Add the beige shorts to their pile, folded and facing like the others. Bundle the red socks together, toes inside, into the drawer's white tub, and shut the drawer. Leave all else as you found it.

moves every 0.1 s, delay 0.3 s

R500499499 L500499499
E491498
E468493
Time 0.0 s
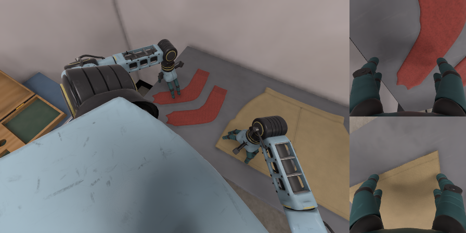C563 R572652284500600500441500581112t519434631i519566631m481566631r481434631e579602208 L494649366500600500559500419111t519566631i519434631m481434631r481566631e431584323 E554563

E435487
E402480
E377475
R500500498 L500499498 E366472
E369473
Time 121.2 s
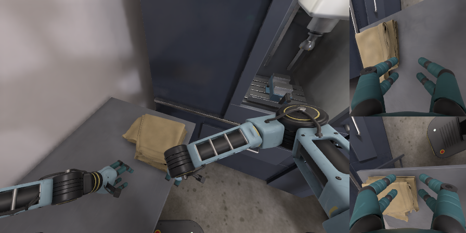C549 R508641296503597526450523417045t518469631i519531631m481531631r481469631e580570294 L450649291536584541461554425039t519528631i519473631m481472631r481527631e375563235 E500549

R550492508495506501500e544484472 L505506477509506496500
R550493508495506501500 L505506478509506495500
R550492508495506501500 L505505478509506495500
R549492508495507501500 L505506478509505495500
R548492508495507500500 L505505479509505495500
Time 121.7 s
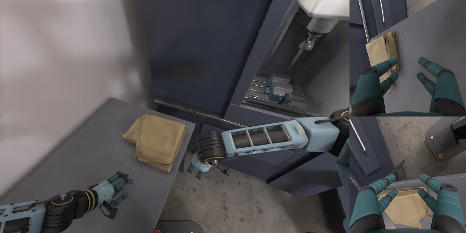C549 R530638300502598518441516421045t518469631i519531631m481531631r481469631e602565284 L453652282546574549460566437039t519528631i519473631m481472631r481528631e375561232 E500549

R547493508496507500500 L505505479508505495500
R545493507496506501500 L505505480508506496500
R544493507496506501500 L505505481508506496500
R542493507496506501500 L505505482508505496500
R540493507496505500500 L505504483508504496500
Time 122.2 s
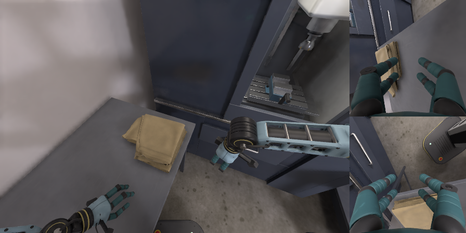C549 R551635304502599510433509426045t518469631i519531631m481531631r481469631e618561269 L455655273555564554461577449039t519528631i519473631m481472631r481528631e375563231 E500549

R538494506496505500500 L504504483507504496500
R536494505496505500500 L503504484506504497500
R533495505497504501500 L503504485506504497500
R529495504497504500500 L503503487505504497500
R520497502 L502502491
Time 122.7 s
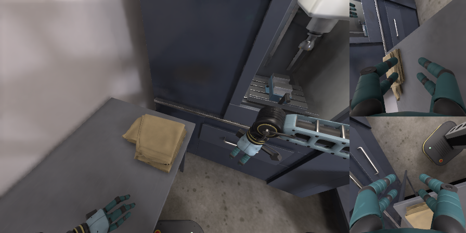C549 R570632308501600504427503432045t518469631i519531631m481531631r481469631e625559256 L457657265563553557462585462039t519528631i519473631m481472631r481528631e375567231 E500549

L501501495502501499500
R503499500
hold
hold
hold
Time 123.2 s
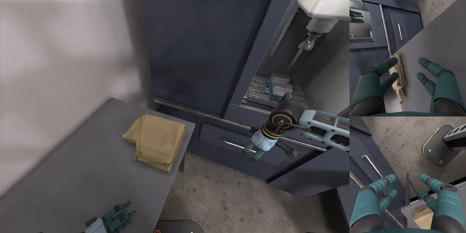C549 R581630309500600500424500435045t518469631i519531631m481531631r481469631e626558251 L458658261567547557464588469039t519528631i519473631m481472631r481528631e376570230 E500549

hold
R499500499
hold
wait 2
R499499499
B500501503
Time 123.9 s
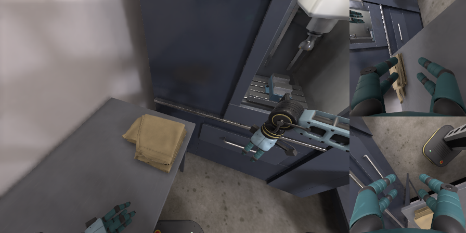C549 R581630310500600500424500435045t518469631i519531631m481531631r481469631e626558251 L458658260567547557464588470039t519528631i519473631m481472631r481528631e376571230 E500549

B500502507
B500504513
B500506519
B499508524
B499510529
B499511534
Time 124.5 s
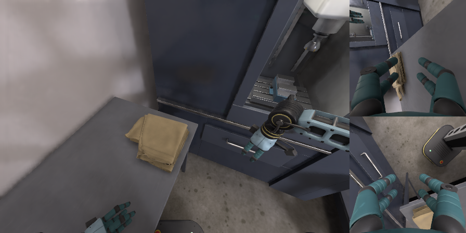C549 R580630310500600500424500435045t518469631i519531631m481531631r481469631e626558250 L458658260567547557464588470039t519528631i519473631m481472631r481528631e376570231 E500549

B499513539
R500500499 B499514544
B499516549
B499517553
B498519557
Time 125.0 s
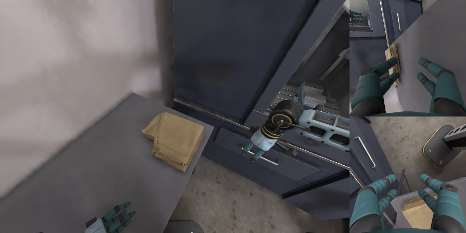C549 R580630310500600500424500435045t518469631i519531631m481531631r481469631e626558251 L458658260567547557464588470039t519528631i519473631m481472631r481528631e375570230 E500549

B498520561
B498521565
B498522569
B498523572
B497524575
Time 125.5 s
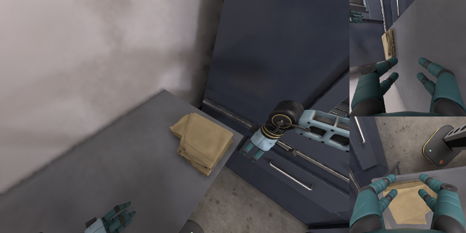C549 R580630309500600500424500435045t518469631i519531631m481531631r481469631e628558248 L458658260567547557464588470039t519528631i519473631m481472631r481528631e377570233 E500549

B497525578
B497526580
B497527581
B497527583
B497527585
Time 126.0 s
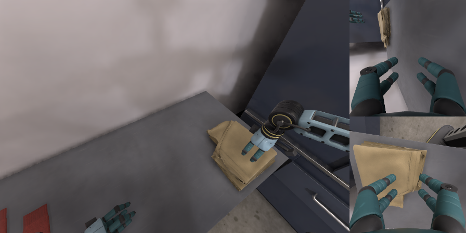C549 R580630309500600500424500435045t518469631i519531631m481531631r481469631e629558247 L458658260567547557464588470039t519528631i519473631m481472631r481528631e377570234 E500549

B497528586
B497528586
B497528586
B497528587
B497528586
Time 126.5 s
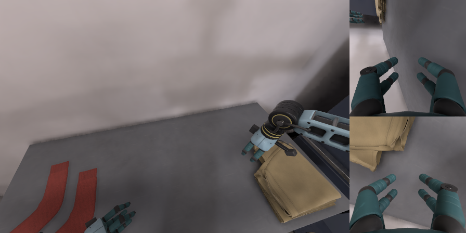C549 R580630309500600500424500435045t518469631i519531631m481531631r481469631e626558251 L458658260567547557464588470039t519528631i519473631m481472631r481528631e376570230 E500549

B497527585
B497527584
B497527583
B497527581
B497526579
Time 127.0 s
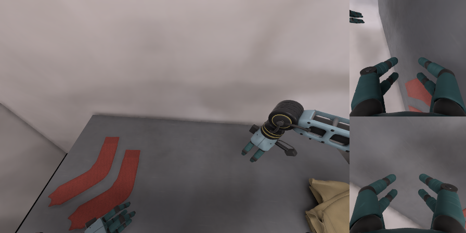C549 R581630309500600500424500435045t518469631i519531631m481531631r481469631e629558247 L458658260567547557464588470039t519528631i519473631m481472631r481528631e378570234 E500549

B497525577
B497524574
B497523570
B498521567
B498520564
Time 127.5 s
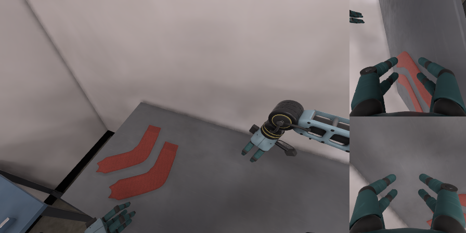C549 R581630309500600500424500435045t518469631i519531631m481531631r481469631e629558247 L458658260567547557464588470039t519528631i519473631m481472631r481528631e378570233 E500549

B498519560
B499518556
B499517552
B499516547
B499514542
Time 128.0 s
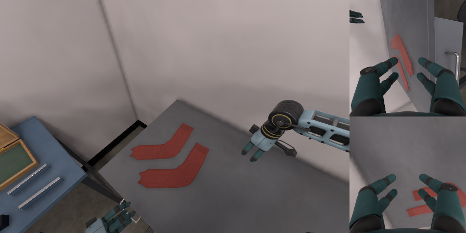C549 R581630309500600500424500435045t518469631i519531631m481531631r481469631e627558251 L458658260567547557464588470039t519528631i519473631m481472631r481528631e376570230 E500549

B499512537
B499510532
B499509527
B500507522
B500505517
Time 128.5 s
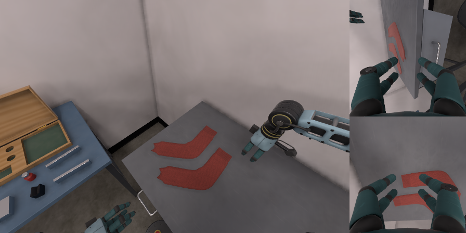C549 R581630309501600500424500435045t518469631i519531631m481531631r481469631e628558249 L458658260567547557464588470039t519528631i519473631m481472631r481528631e377570232 E500549

B500503511
B500502505
hold
hold
hold
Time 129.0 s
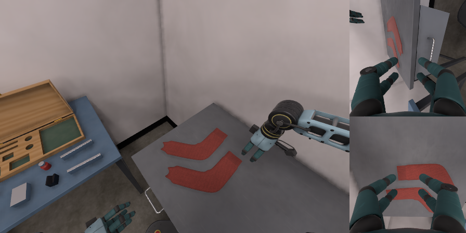C549 R581630310501600500424500435045t518469631i519531631m481531631r481469631e627558251 L458658260567547557464588470039t519528631i519473631m481472631r481528631e376570230 E500549

hold
R500500499
R500504499e500505500 L500505499e500505500
R500512499e500512500 L500512499e500513500
R500521499e500522500 L500521499e500521500
R500528499e500526501 L500528499e501528500
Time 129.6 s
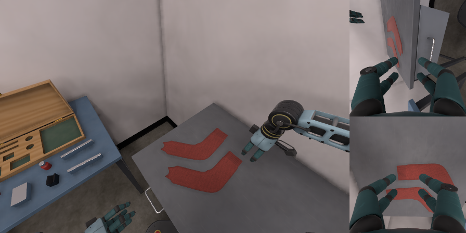C549 R581631310500600500424500435045t518469631i519531631m481531631r481469631e626558251 L458658260567547557464588470039t519528631i519473631m481472631r481528631e376571230 E500549

R500530499e500527501 L500531499e501530500
R500529499e500526501 L500530499e501529500
R500524499e500524500 L500524499e500525500
R500524499e500525500 L500524499e500524500
R500523498e500524500 L500523499e500524500
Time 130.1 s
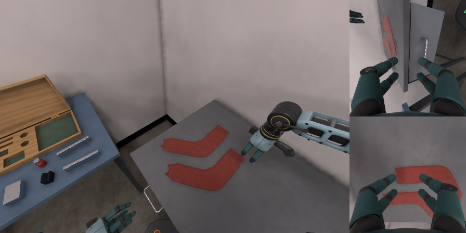C549 R580632310500600500424500435045t518469631i519531631m481531631r481469631e626557251 L458659260567547557464588470039t519528631i519473631m481472631r481528631e376571230 E500549

R500525498e500525500 L500525499e500525500
R500522499e500524499 L500522499e499523500
R500516499e500522499 L500516499e499517500
hold
L500502499
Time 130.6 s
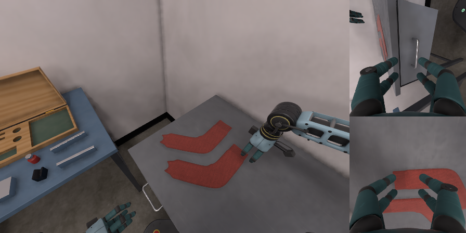C549 R581632310500600500424500435045t518469631i519531631m481531631r481469631e626557251 L458660260567547557464588470039t519528631i519473631m481472631r481528631e376571230 E500549

hold
hold
hold
L500507502501500499500
L500515505502500497500
L502520508504501496500
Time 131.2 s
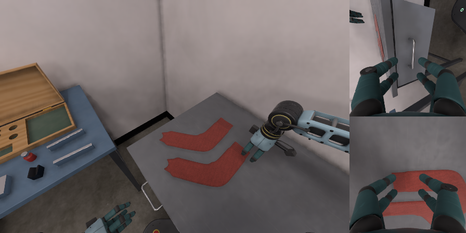C549 R581631310500600500424500435045t518469631i519531631m481531631r481469631e626559251 L458658260567547557464588470039t519528631i519473631m481472631r481528631e376571230 E500549

L503522510504501495500
L505522512504501495500
L507521513504501495500
L510519514504501496500
L512516514503500497500
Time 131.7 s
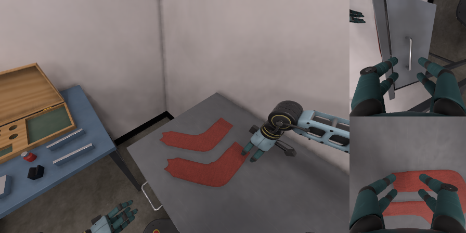C549 R581631310500600500424500435045t518469631i519531631m481531631r481469631e626559251 L459665264570541559469591474039t519528631i519473631m481472631r481528631e378578231 E500549

L514512514
L516510514
L517507513
L516505511
L511503507
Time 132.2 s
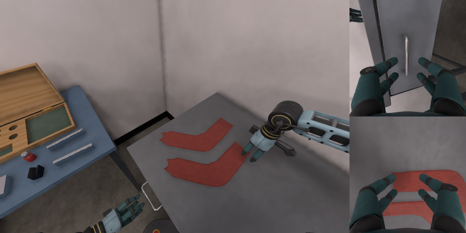C549 R581631309500600500424500435045t518469631i519531631m481531631r481469631e626559251 L464673270573534560474594479039t519528631i519473631m481472631r481528631e383589233 E500549

hold
hold
hold
hold
hold
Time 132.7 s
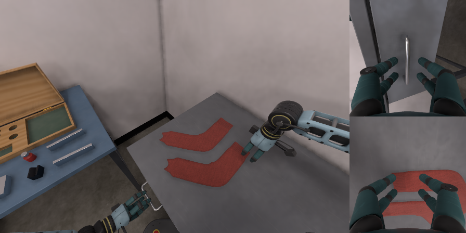C549 R581631309500600500424500435045t518469631i519531631m481531631r481469631e626559251 L469675274572534560473594478039t519528631i519473631m481472631r481528631e385593234 E500549

hold
L499500499
hold
hold
L499500500
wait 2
L503501502
L507503505
L511504508
L512505509
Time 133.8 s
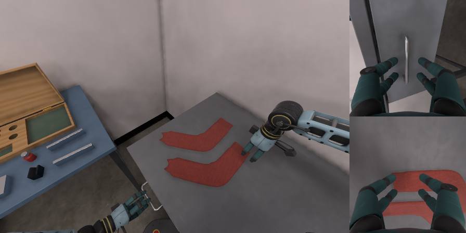C549 R581631309500600500424500435045t518469631i519531631m481531631r481469631e626559251 L469675274572534560473594478039t519528631i519473631m481472631r481528631e385593235 E500549

L512505508
L510504507
L506503504
L503501502
Li500499500
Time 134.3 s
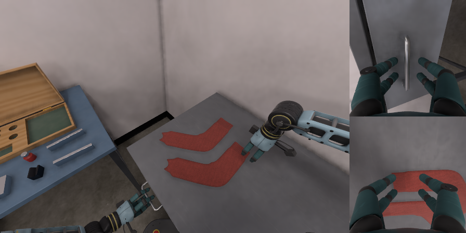C549 R581631309500600500424500435045t518469631i519531631m481531631r481469631e626559251 L473677278572534560474594478039t519528631i519473631m481472631r481528631e388597236 E500549

hold
hold
Lt500494500i500505500m500505500r500494500
hold
Lt500494500i500505500m500505500
Lt500494500i500505500m500505500r500494500
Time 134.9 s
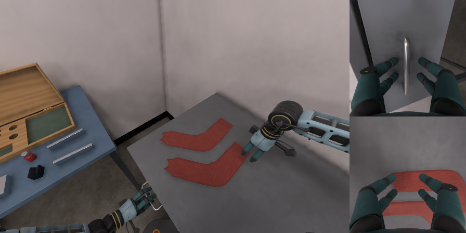C549 R581631310500600500424500435045t518469631i519531631m481531631r481469631e626559251 L474677279572534560474594478039t519528631i519473631m481472631r481528631e389598236 E500549

Lt500494500i500505500m500505500r500494500
Lt500494500i500505500m500505500r500494500
Lt500494500i500505500m500505500r500494500
Lt500494500i500505500m500505500r500494500
Lt500494500i500505500m500505500r500494500
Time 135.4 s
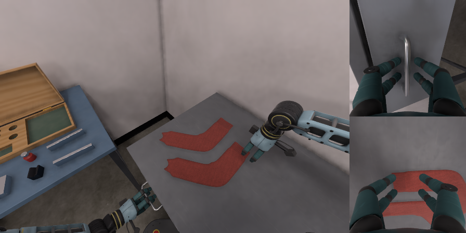C549 R581631309500600500424500435045t518469631i519531631m481531631r481469631e626559251 L474677279572534560473594478022t519519631i519480631m481479631r481520631e389598236 E500549

Lt500494500i500505500m500505500r500494500
Lt500494500i500505500m500505500r500494500
Lt500494500i500505500m500505500r500494500
Li500505500m500505500r500495500
Li500505500m500505500
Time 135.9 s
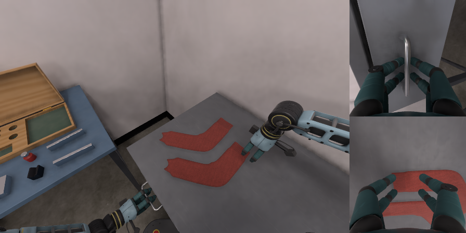C549 R581631309500600500424500435045t518469631i519531631m481531631r481469631e626559251 L474677279572534560473594478006t519510632i519487631m481486631r481511631e389598236 E500549

Li500505500m500505500
Lt500496498i500505498m500505498r500494498
Lt500497498i500504498m500503498r500495498
hold
Lt500497498i500505497m500504498r500494497
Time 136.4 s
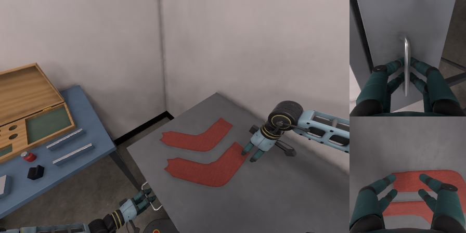C549 R581631309500600500424500435045t518469631i519531631m481531631r481469631e626559251 L474677279572534560473594478000t519505632i519492632m481493632r481506632e389598236 E500549

Lt500496498i500506497m500506498r500494497
L497500497
L493500494
L488500490i500505498m500505498
L486500488t500495499
R499499499 L483500485
L481500483
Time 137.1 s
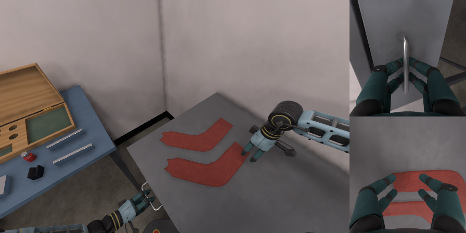C549 R580631309500600500424500435045t518469631i519531631m481531631r481469631e626559251 L473677278572534560473594478000t519505631i519492631m481492631r481505631e389598236 E500549

L480500483t500496498
L479500482t500492496i500513494m500513494r500489495
L479500482t500482489i500528483m500528483r500474483
L478500481t500473481i500540469m500539469r500463469
L477500480t500474481i500539469m500538469r500464469
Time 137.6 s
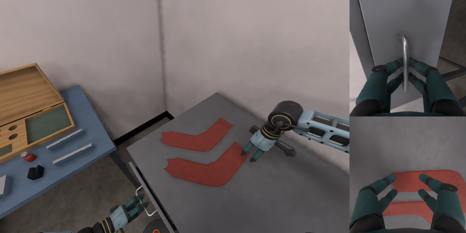C549 R580631309500600500424500435045t518469631i519531631m481531631r481469631e626559251 L466677272572534560473594478000t519503631i519491632m481491632r481504631e386594234 E500549

L477500480t500475482
L477500480r500466470
L478500480
L478500480
L478500481
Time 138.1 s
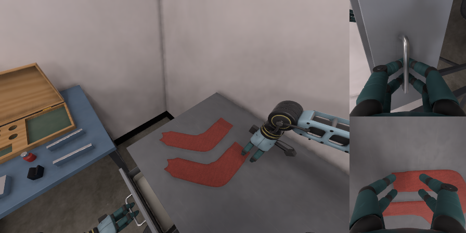C549 R580631309500600500424500435045t518469631i519531631m481531631r481469631e626559251 L457677265572534560473594478000t519500629i519494630m481494631r481501629e383590232 E500549

L479500481
L479500482
L481500483
L482499483
L483499484
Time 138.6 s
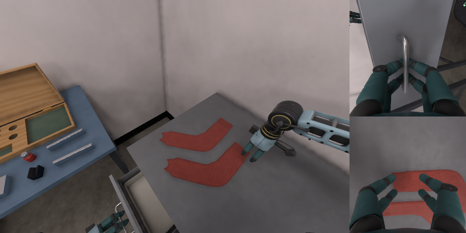C549 R580631309500600500424500435045t518469631i519531631m481531631r481469631e626559251 L448677257572534560473594478000t519500629i519493631m481494631r481500629e382587231 E500549

L484499485
L488499488
hold
hold
hold
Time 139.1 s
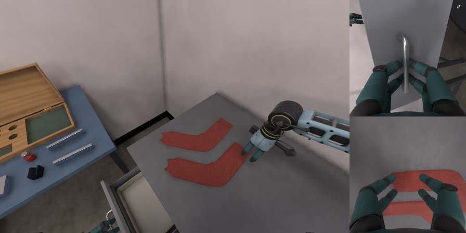C549 R580631309500600500424500435045t518469631i519531631m481531631r481469631e626559251 L441677252572534560473594478000t519500629i519493631m481494631r481500629e381586229 E500549

hold
L496500495
L492500492
L489500489
L487499487
L486499487
